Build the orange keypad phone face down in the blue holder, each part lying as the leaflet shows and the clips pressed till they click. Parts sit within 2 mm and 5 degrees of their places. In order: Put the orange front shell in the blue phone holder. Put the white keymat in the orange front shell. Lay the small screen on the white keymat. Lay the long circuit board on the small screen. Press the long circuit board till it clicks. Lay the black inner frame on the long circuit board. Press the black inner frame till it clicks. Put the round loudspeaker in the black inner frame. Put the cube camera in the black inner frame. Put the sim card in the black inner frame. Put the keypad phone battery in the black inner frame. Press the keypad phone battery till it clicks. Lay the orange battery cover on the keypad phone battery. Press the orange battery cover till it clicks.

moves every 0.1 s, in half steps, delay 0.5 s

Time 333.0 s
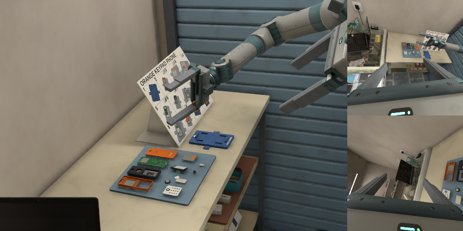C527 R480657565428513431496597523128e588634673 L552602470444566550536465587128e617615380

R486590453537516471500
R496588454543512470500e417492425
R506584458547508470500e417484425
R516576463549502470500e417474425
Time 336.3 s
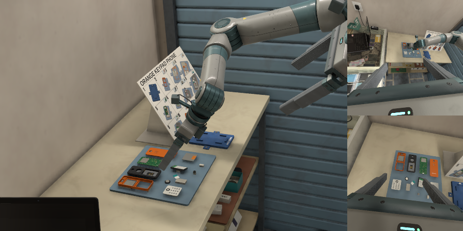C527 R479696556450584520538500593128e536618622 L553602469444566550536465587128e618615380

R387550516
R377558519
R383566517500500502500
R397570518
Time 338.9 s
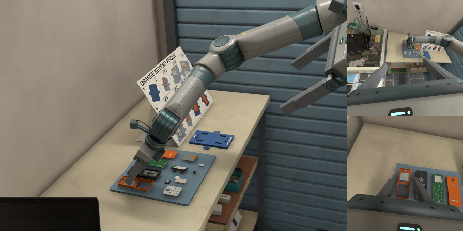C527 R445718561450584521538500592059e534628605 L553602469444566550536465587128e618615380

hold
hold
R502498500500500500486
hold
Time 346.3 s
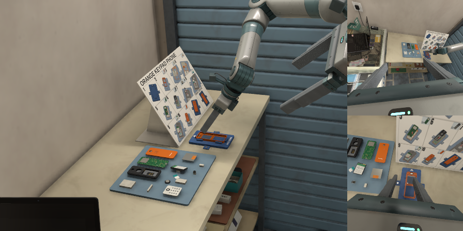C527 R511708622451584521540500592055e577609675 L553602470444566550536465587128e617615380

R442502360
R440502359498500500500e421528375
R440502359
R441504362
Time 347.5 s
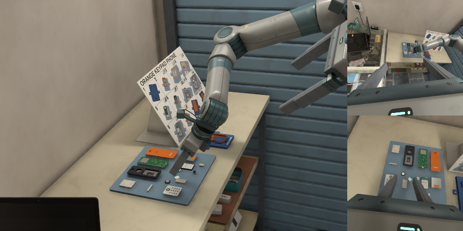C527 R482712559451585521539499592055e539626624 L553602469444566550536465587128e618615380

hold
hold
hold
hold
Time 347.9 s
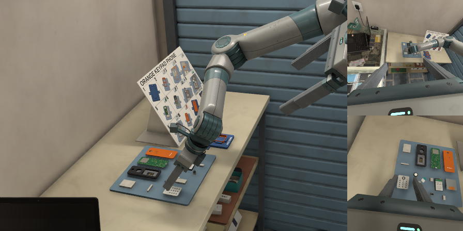C527 R478716549451585522539499592055e536630610 L553602469444566550536465587128e618615380

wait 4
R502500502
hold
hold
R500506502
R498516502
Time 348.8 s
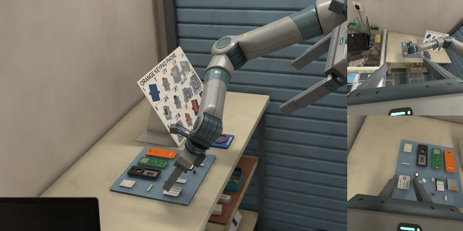C527 R477716548451585521538499592055e536630610 L553602469444566550536465587128e618615380

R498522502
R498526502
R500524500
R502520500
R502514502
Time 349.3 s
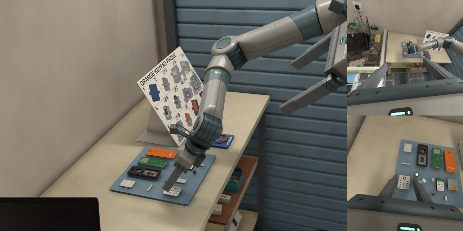C527 R477717548451585521539499592055e536631610 L553602469444566550536465587128e618615380

R502506502498500500500
hold
hold
R502498500
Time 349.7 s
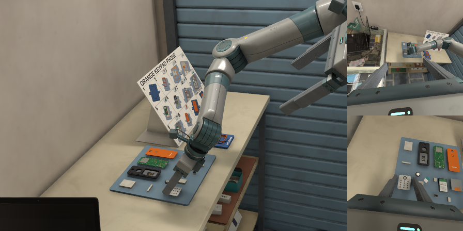C527 R477721548451585521539499592055e537633609 L553602469444566550536465587128e618615380

R502498500500500500486
hold
hold
hold
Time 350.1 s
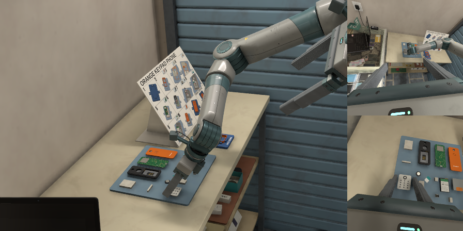C527 R477723548451585521539500592055e537634608 L553602469444566550536465587128e618615380

hold
R502498502500500500495
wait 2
R502484500
R502466502
R506440508
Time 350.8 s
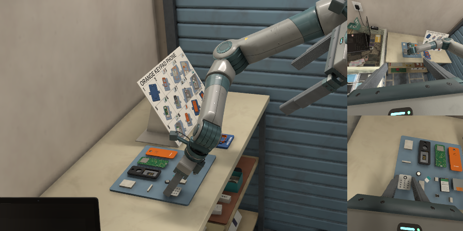C527 R477723548451585521539500592045e537634608 L553602469444566550536465587128e618615380

R513424523
R532434553
R549456586e516468589
R564482611e532478609
R569494625e541478618
R571498627
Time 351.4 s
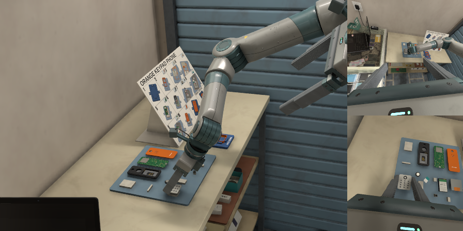C527 R477719548451585520538500592045e537632610 L553602469444566550536465587128e618615380

R573498627
R573498627
R573498627500502500500
R573498627
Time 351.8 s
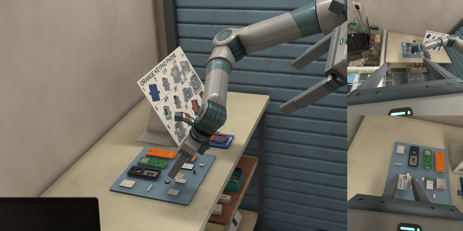C527 R481711556451585520538500592045e539627622 L553602469444566550536465586128e618615380

R573498627
R573498627
R573498627
R573500627
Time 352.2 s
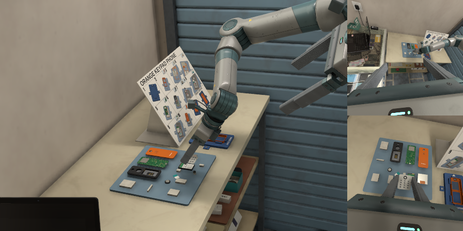C527 R493711578451585520538500592045e547623641 L553602469444566550536465586128e618615380

R573502625
R569510617
R562518607
R551524584
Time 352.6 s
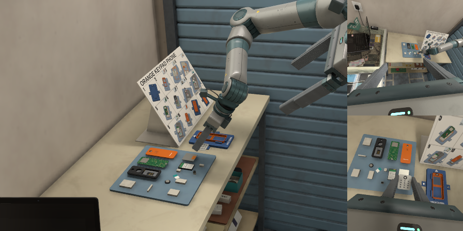C527 R504711597451585520539500592045e559619658 L553602470444566550536465586128e618615380

R538524562
R523516537
hold
hold
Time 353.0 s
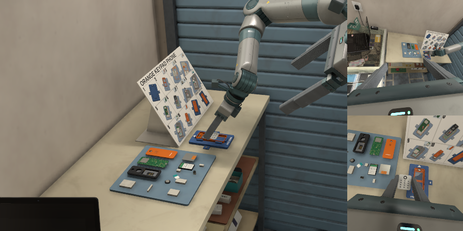C527 R515711617451585521539500592045e574612672 L553602470444566550536465586128e618615380

hold
hold
hold
hold
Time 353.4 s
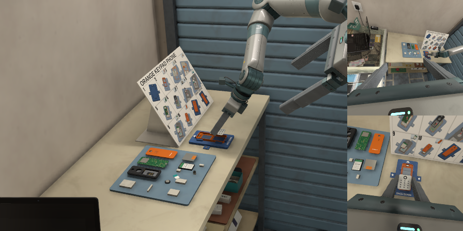C527 R521715628451585520539500592045e582609678 L553602470444566550536465587128e618615380

hold
R502498496
hold
hold
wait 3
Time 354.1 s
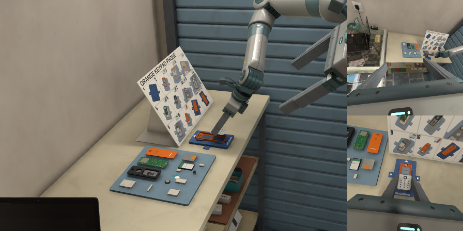C527 R522715629451585521539500592045e582609678 L553602470444566550536465587128e617615380

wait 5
R502506498500502500500
R502516498
R502522498
R502524500
R502522500
R502518498
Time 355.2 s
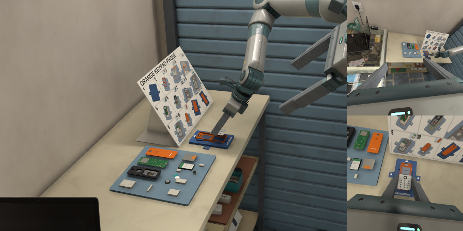C527 R522715629451585521539500592045e582609678 L553602470444566550536465587128e617615380

R504512498
hold
hold
hold
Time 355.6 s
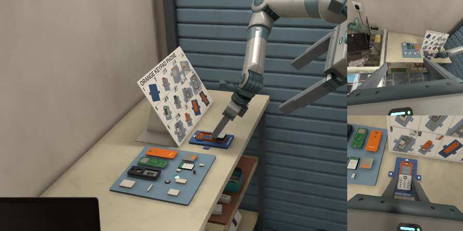C527 R522719629452585521540500592045e581611677 L552602470444566550536465587128e617615380

hold
hold
R500498500
hold
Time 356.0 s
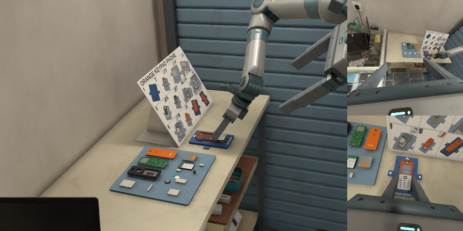C527 R522721628452585521540500592045e580612677 L553602470444566550536465587128e617615380

hold
hold
hold
R502498500500500500510
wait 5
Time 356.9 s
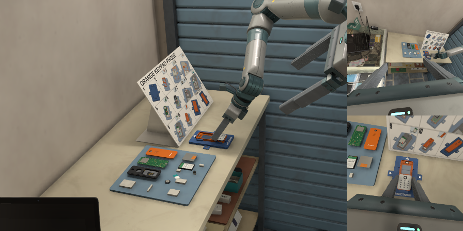C527 R522721628452585521540500592045e580612676 L553602470444566550536465587128e617615380

R502484498
R502468498
R502440498
R496424492
R473434467e482482493
R448458440
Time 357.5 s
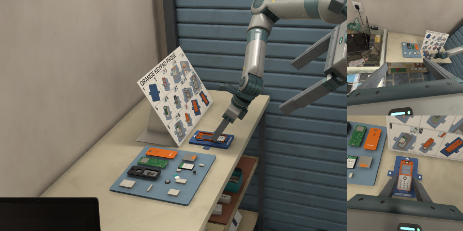C527 R522721629452585521540500592055e580612676 L553602470444566550536465587128e617615380

R425484417502498500500
R414500404
R410508400
R410512398500498502500
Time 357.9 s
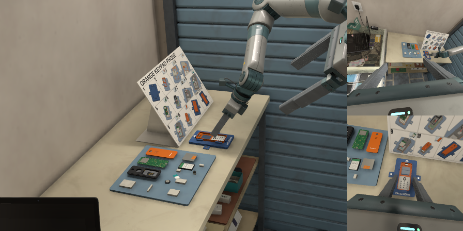C527 R521715628452585521540500592055e582609678 L552602470444566550536465587128e617615380

R418518407
R427524415
R443524434
R458522450
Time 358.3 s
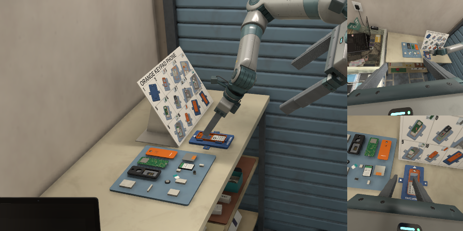C527 R512710618452585521539500592055e573611672 L552602470444566550536465587128e617615380

R477516471
hold
R498502494
hold
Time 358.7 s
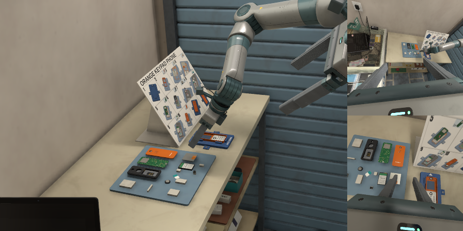C527 R498713604451585521539500592055e561618660 L552602470444566550536465587128e617615380

hold
hold
hold
hold
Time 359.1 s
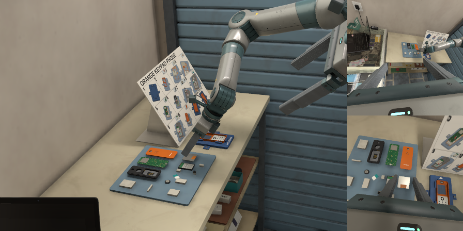C527 R493717597451585521539500592055e556621654 L552602469444566550536465587128e617615380

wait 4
R502506500
R502516502
R502522502
R502524500
R502522498
R502520498
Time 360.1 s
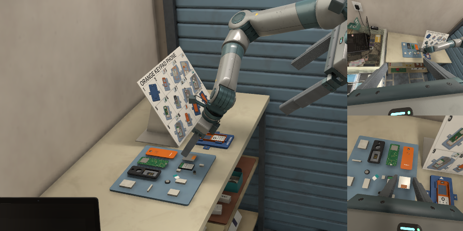C527 R493717597451585521539500592055e556622653 L553602470444566550536465587128e617615380

R502514500
hold
hold
hold
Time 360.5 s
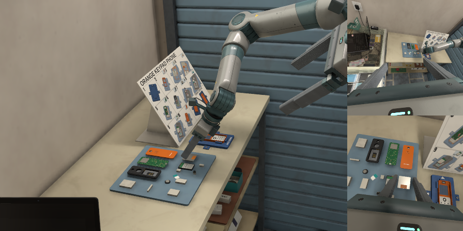C527 R493720598451585521539500592055e556623653 L553602470444566550536465587128e617615380

R502498500500500500487
hold
hold
R502498500500500500495
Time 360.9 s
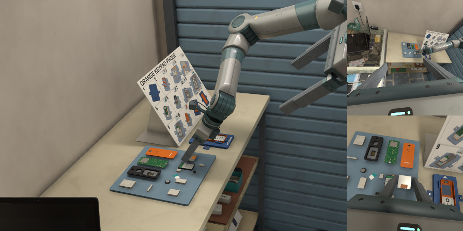C527 R493722597451585521539500592055e556624652 L553602469444566550536465587128e617615380

hold
hold
R502484500
R502470500
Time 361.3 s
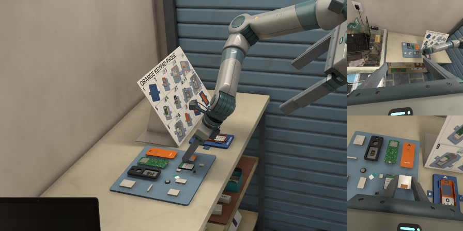C527 R493723597451585521539500592045e556625652 L553602470444566550536465587128e617615380

R502442500
R506426506e501460518
R517428531
R532446561
R546474592
R554492608
R557506618500502500500
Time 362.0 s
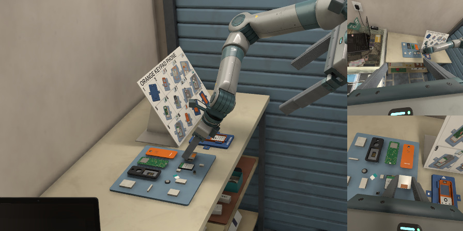C527 R493719598451585521539500592045e556623653 L552602470444566550536465587128e617615380

R557510618
R556516610
R548518598
R541520578
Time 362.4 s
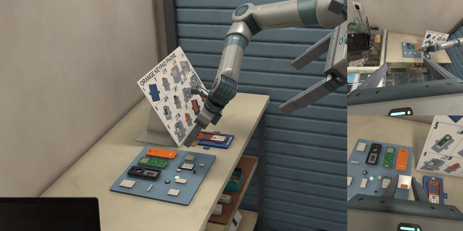C527 R496710604451585521539500592045e561616661 L553602469444566550536465586128e618615380

R530518557
R519512535
hold
hold
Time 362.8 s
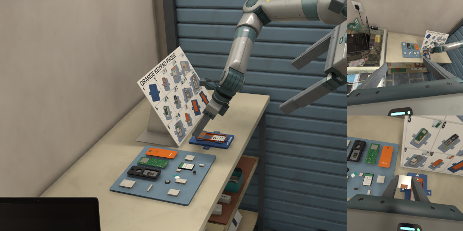C527 R503711620451585521539500592045e573611672 L553602470444566550536465587128e618615380

hold
hold
hold
hold
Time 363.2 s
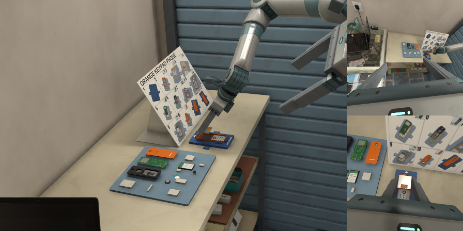C527 R509715633451585521539500592045e580608677 L553602470444566550536465587128e618615380

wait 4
R504506498500502500500
R506516500
R506522500
R504524500
R502522498
R502518498
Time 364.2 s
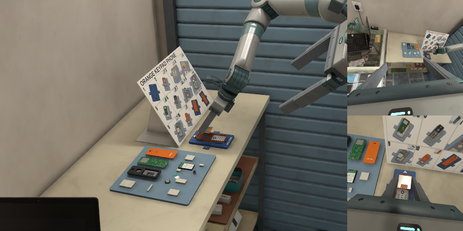C527 R510715634451585521539500592045e580608677 L552602470444566550536465587128e617615380

R502512498
hold
hold
hold
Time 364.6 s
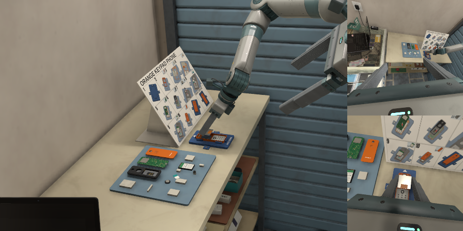C527 R510718634451585522540500592045e580610677 L553602470444566550536465587128e617615380

hold
R502498500500500500510
hold
hold
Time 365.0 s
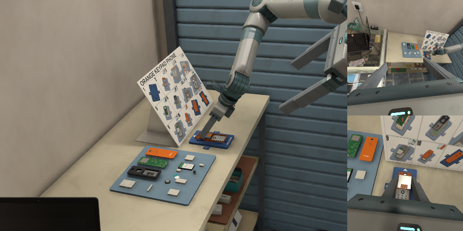C527 R510721634451585522540500592045e579611676 L552602470444566550536465587128e617615380

hold
hold
hold
R504494498
R504490498
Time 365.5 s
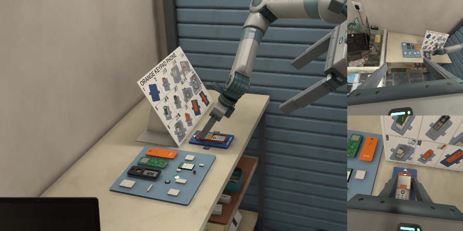C527 R510721634452585521540500592055e579611676 L553602470444566550536465587128e617615380

hold
R502492500500500500460
R508494498500500500460
R514496499500500500460
R522496497500500500487
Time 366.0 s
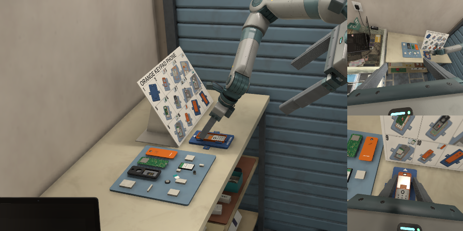C527 R510721634452585521540500592055e579611676 L552602470444566550536465587128e617615380

R524498497
hold
hold
R506502498
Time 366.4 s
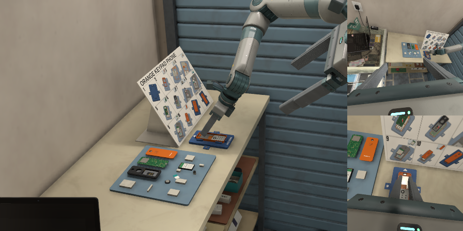C527 R510720634452585521540500592021e579611676 L553602470444566550536465587128e617615380

R504504498
R504508498
R502508500
R502506500
